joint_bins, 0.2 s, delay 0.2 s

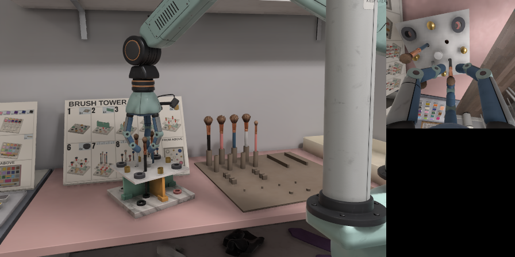R joints -46 44 78 -3 53 -119, 414 434 163, -1 2 -100, -97 24 1, 23, tips 0 -20 146, 17 10 147, -16 10 146. Torso joints 313. Base. Camera -365 461 369, 96 -20 -20, -21 -98 -2

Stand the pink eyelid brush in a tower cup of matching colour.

129 121 126 128 137 130 49 128 128 128 128 128 128 128 128 128 128 128 128 128
